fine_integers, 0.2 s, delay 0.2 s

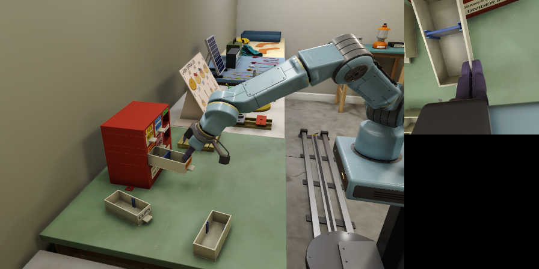R 678 353 105, 55 -5 -83, -9 -100 0, 2. Base. Camera 449 1073 552, 22 -87 -45, -97 -24 -1
67770,35259,10477,29800,-1353,9041,152,0,0,0

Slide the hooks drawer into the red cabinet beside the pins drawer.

68516,34924,10759,30015,-933,8710,0,0,20,0
